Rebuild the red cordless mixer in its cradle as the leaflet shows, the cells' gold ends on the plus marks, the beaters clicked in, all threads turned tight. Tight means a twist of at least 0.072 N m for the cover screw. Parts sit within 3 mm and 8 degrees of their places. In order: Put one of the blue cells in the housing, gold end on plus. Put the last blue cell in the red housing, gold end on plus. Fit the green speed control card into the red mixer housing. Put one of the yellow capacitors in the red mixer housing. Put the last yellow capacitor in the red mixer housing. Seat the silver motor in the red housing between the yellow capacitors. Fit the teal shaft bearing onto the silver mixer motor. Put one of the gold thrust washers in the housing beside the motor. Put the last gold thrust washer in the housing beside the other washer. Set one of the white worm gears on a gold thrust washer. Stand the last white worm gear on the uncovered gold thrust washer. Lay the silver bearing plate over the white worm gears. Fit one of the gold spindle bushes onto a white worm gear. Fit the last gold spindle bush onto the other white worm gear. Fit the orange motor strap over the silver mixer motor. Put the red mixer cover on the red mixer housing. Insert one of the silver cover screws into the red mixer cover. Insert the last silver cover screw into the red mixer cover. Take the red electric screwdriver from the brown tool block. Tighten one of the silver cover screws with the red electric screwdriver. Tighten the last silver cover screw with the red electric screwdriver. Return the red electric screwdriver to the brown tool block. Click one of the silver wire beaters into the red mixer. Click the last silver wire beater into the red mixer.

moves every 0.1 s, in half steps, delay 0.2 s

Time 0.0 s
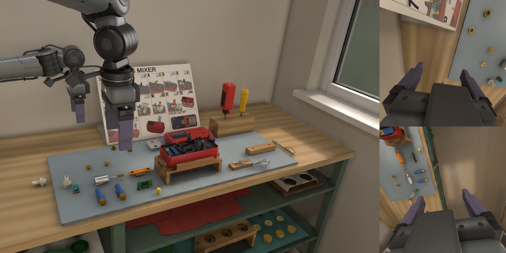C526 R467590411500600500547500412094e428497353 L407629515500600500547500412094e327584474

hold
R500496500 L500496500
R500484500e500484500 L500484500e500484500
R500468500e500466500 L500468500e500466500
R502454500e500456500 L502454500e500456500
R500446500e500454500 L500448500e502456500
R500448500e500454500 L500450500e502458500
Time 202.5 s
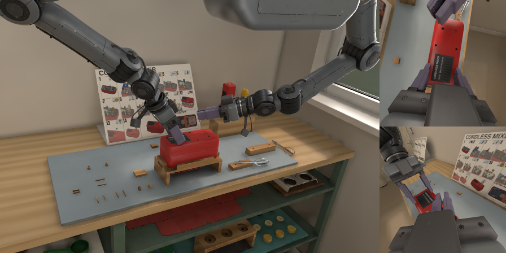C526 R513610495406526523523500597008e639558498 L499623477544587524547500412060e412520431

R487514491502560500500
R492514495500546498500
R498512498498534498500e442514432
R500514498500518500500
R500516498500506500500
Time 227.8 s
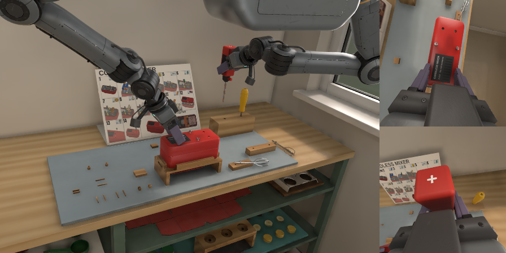C526 R537582541456558569585500553046e641559489 L499623477544587524547500412060e412520431

R453478387500492500500e432524314
R455486385500492500500e447500330
R457490387502492500500e463488382
R455498387502490500500e479480407
R455506387500490500500e487470408
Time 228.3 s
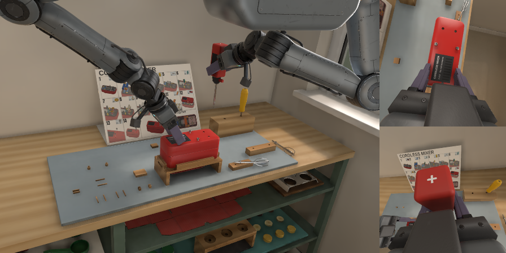C526 R525576510451558565580500560046e625564450 L499623477544587524547500412060e412520431

R460516396500490502500e495472433
R465524408500490502500e500482464
R472534433500492500500e503492488
R482538456500494500500
R492532479
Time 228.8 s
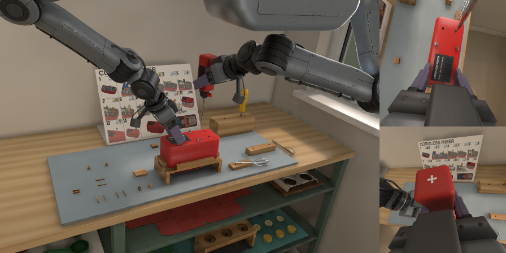C526 R514582484446557561575500566046e623558435 L499623477544587524547500412060e412520431

R499522494
R502512500
hold
hold
hold
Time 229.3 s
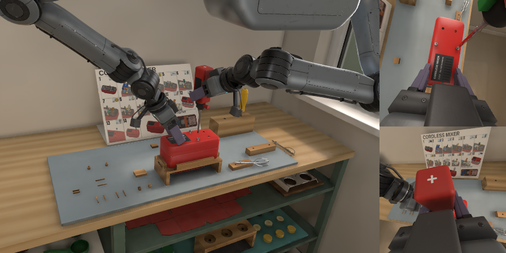C526 R513587482445557561574500568046e624558436 L499623477544587524547500412060e412520431

R500498500
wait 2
R502504500
R502508500
R502510500
R502512500
R502510500
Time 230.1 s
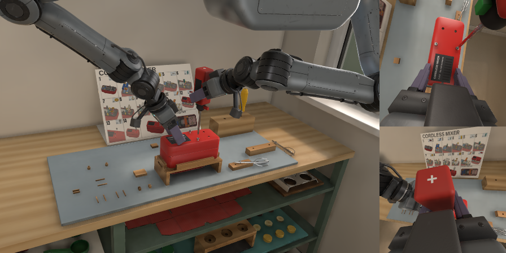C526 R514589482445557561574500568046e625559437 L499623477544587524547500412060e412520431

R502506500
R500504500
R500504500
R500504498
R502506498
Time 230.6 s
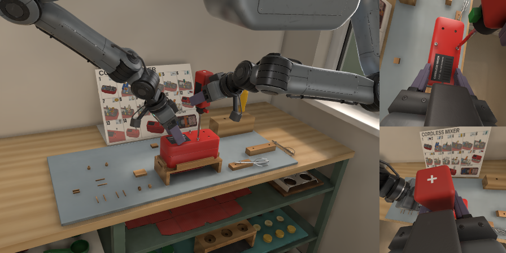C526 R514591482445557561574500568046e625559438 L499623477544587524547500412060e412520431

R502508500
R500512500
R500512500
hold
hold
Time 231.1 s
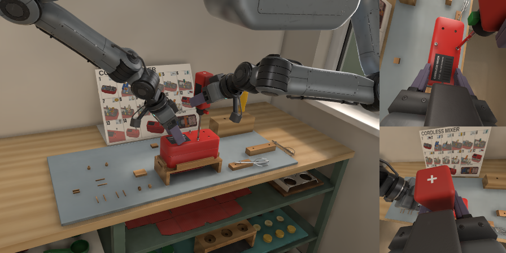C526 R514592481445557561574500567046e625559437 L499623477544587524547500412060e412520431

hold
R500512502
hold
hold
R500512500
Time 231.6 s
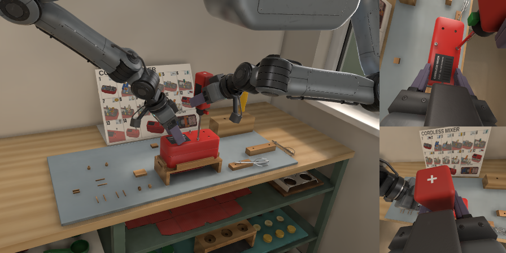C526 R514592482445557560574500568046e625559438 L499623477544587524547500412060e412520431

hold
hold
hold
hold
R500512502
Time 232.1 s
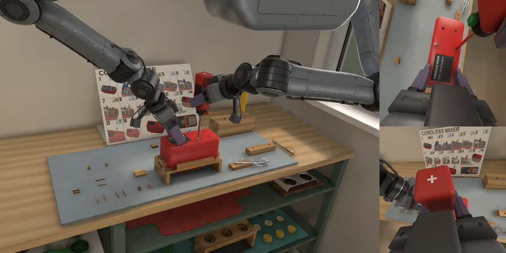C526 R514592481445557561574500568046e625559438 L499623477544587524547500412060e412520431

hold
hold
hold
hold
hold
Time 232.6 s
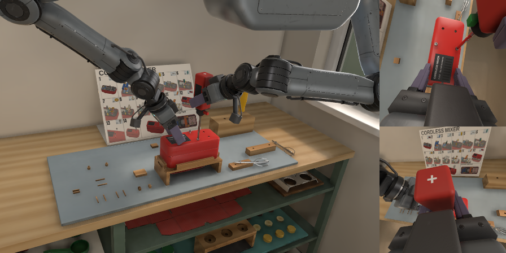C526 R514592482445557560574500568046e626559438 L499623477544587524547500412060e412520431

hold
hold
R500510500
hold
hold
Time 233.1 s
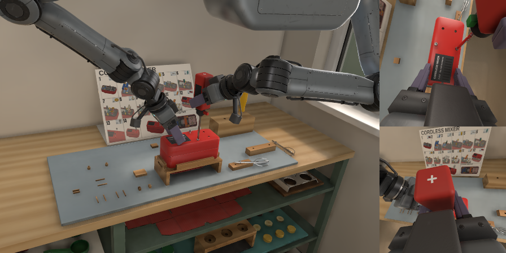C526 R514593481445557560574500567046e626559438 L499623477544587524547500412060e412520431

hold
R500510502
hold
hold
hold
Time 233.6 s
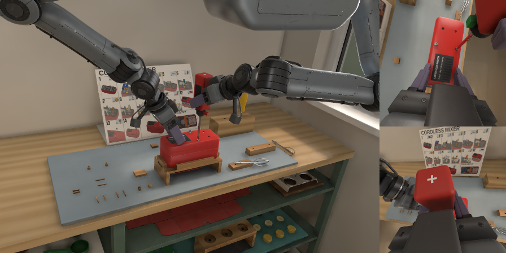C526 R514593482445557560574500568046e626559438 L499623477544587524547500412060e412520431

R500508500500500500500
hold
R500510500
hold
hold
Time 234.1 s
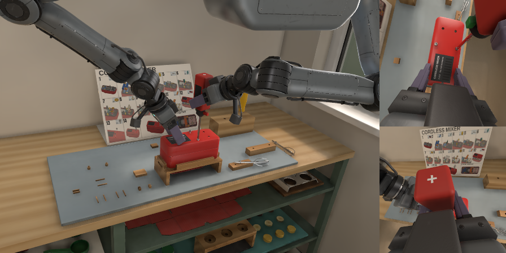C526 R514593481444557560573500568046e626559438 L499623477544587524547500412060e412520431

hold
hold
hold
hold
hold
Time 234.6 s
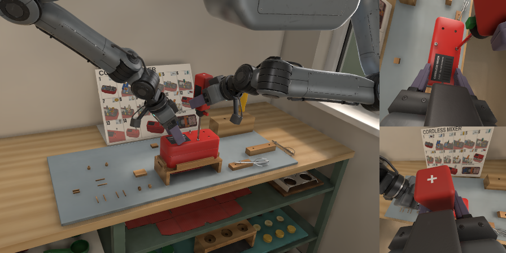C526 R514593481444557560572499569046e626559439 L499623477544587524547500412060e412520431

R502504502
R502500502
R502496502
R502492500
R500486500
R500480500
R500472504
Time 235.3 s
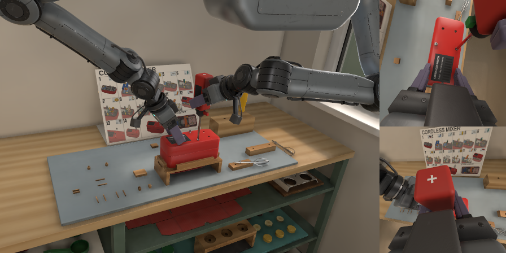C526 R514593482444558560573500568046e626559438 L499623477544587524547500412060e412520431

R499468510
R489464531
R478480542
R471490549
R476496544e471520525
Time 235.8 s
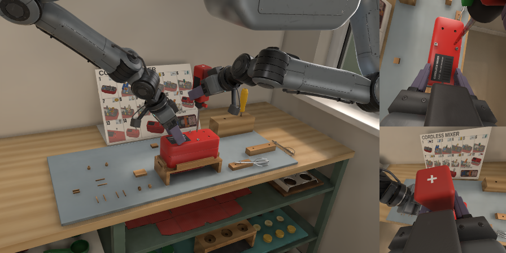C526 R511587487445558560574500568046e621560438 L499623477544587524547500412060e412520431

R483502530
R490506517
hold
hold
hold
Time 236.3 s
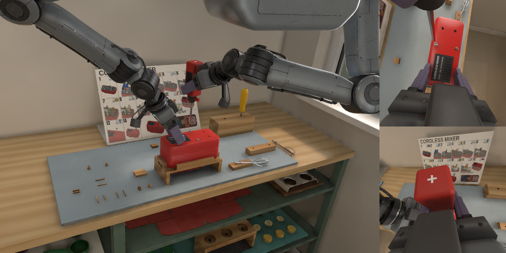C526 R506587495445557560574500568046e616563442 L499623477544587524547500412060e412520431

hold
hold
hold
hold
hold
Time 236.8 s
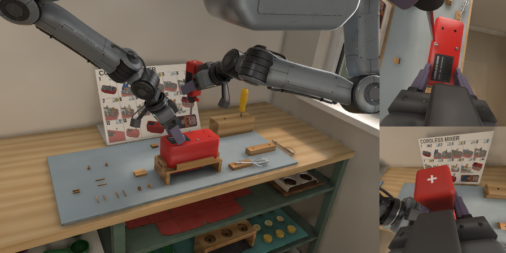C526 R506587495445557560574500568046e617563442 L499623477544587524547500412060e412520431

hold
hold
R502504498
R504508498
R504510498
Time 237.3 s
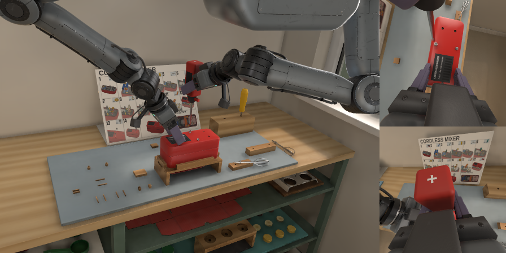C526 R507588494445557560574500568046e617563442 L499623477544587524547500412060e412520431

R504510498
R502510498
R502506498
R500504500
R500504500
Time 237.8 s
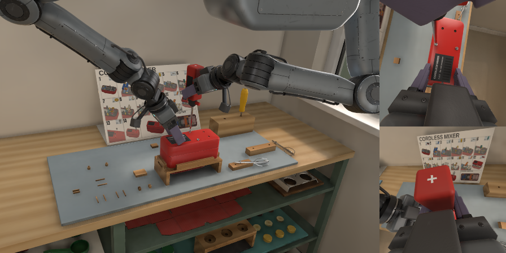C526 R507591494445557560574500568046e618563443 L499623477544587524547500412060e412520431

R500504500
R500504500
R500508500
R502510500
R502512500
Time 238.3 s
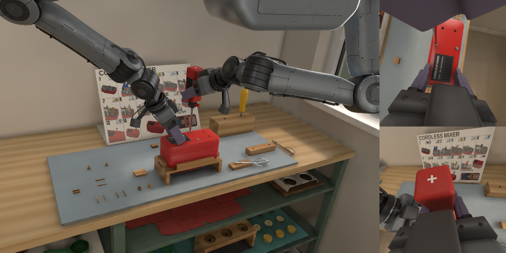C526 R507592494445558560574500568046e618563443 L499623477544587524547500412060e412520431

hold
hold
hold
hold
hold
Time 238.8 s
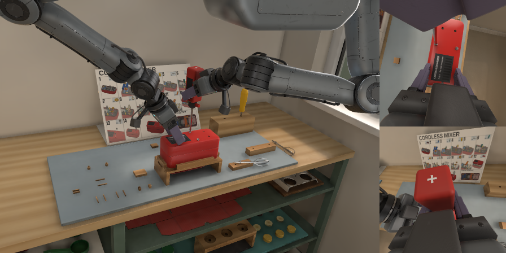C526 R507592494444557560574500568046e619563443 L499623477544587524547500412060e412520431

hold
R500512500
hold
hold
hold
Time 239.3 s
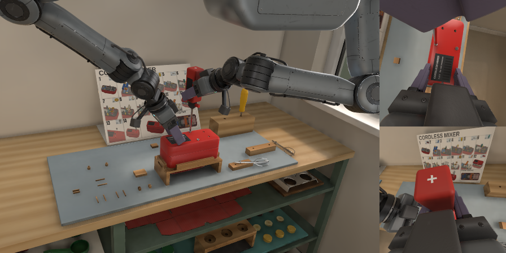C526 R507592494445557560574500568046e619563443 L499623477544587524547500412060e412520431

hold
hold
hold
R502510500
hold
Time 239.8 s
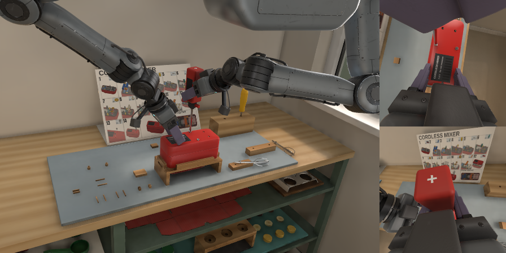C526 R507592494445557560574500568046e619563443 L499623477544587524547500412060e412520431

hold
R500510500
hold
hold
R502510500
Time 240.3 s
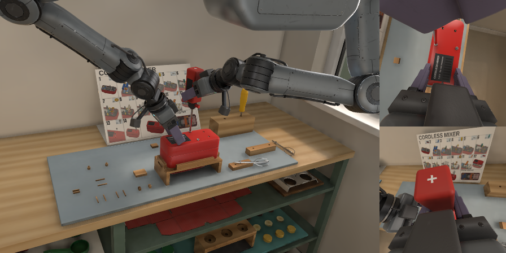C526 R507592494445557560574500568046e619563443 L499623477544587524547500412060e412520431

hold
hold
R500510500
hold
hold
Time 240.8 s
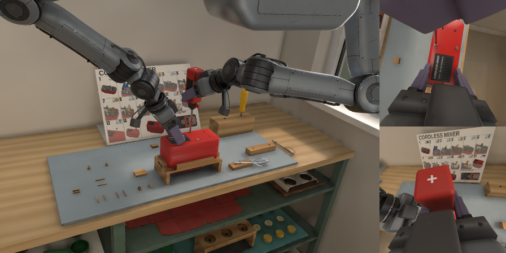C526 R507593494445557560574500568046e619563444 L499623477544587524547500412060e412520431

hold
R502510500
hold
hold
hold
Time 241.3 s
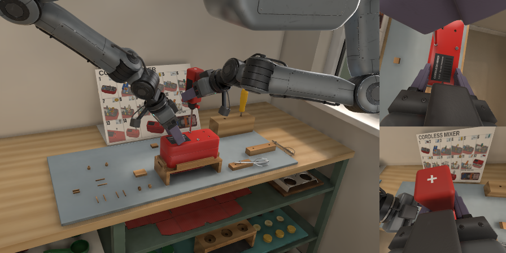C526 R507593494444557560574500568046e619563444 L499623477544587524547500412060e412520431

hold
hold
hold
R500510500
hold
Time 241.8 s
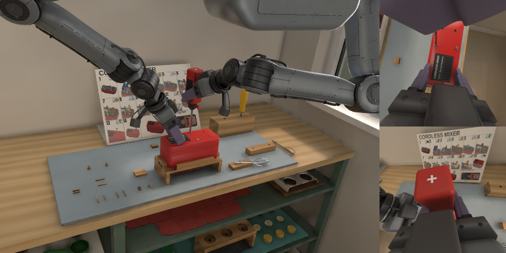C526 R507593494444557560573500568046e619563444 L499623477544587523547500412060e412520431

hold
hold
hold
hold
R502506500
